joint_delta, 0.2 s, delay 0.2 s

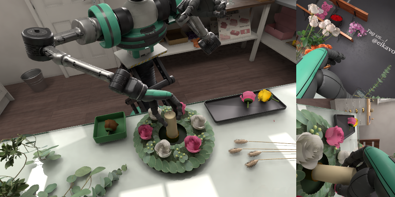R joints -51 112 45 110 124 -21 -88, 555 -217 957, 65 0 -76, 2 100 2, 33, tips 15 21 124, 21 71 126, 4 68 124, -13 63 122, -27 65 110. L joints 51 17 -38 134 -4 -67 106, 487 -40 1256, 54 -84 -9, -80 -47 -37, 96, tips 15 12 123, 21 -106 124, 4 -106 125, -13 -107 122, -28 -104 102. Torso joints 242. Camera 892 -459 1428, -68 34 -66, 54 83 -13

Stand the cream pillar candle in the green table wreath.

R485502503496504509488485t501509498i500493499m500499500r500500500l500500500
